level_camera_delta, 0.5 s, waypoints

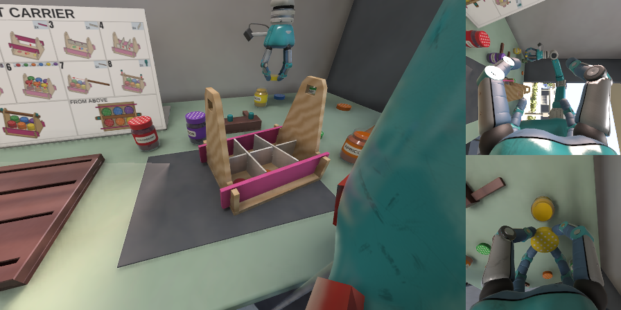R 132 102 546, 1 100 0, 81 -1 59, 35, tips 0 -23 122, 27 0 122, 0 25 122, -22 0 121. L -221 -33 133, 51 1 86, -61 -70 37, 91, tips 0 52 123, 52 0 123, 0 -52 123, -53 0 123. Base. Head -49 38. Camera 183, 0 61 79, 100 0 0

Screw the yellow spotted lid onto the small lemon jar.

R466503502500482501486t500533478i455500465m501457467r539500469 L500501500500501500501t500500500i500500500m500500500r500500500 B499500500
